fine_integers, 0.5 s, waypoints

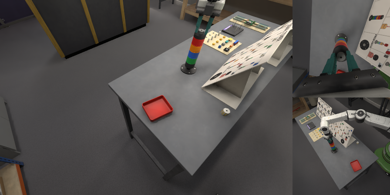R 844 -417 240, 0 0 -100, -86 -51 0, 33. Base. Head -36 54. Camera 501 152 545, 48 -34 -81, -59 -81 0
84385,-41730,23951,-27315,15478,51,3274,0,0,0,-6273,9430

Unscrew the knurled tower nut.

84482,-41768,23928,-13698,28287,37,3274,11,24,1,-6258,9430
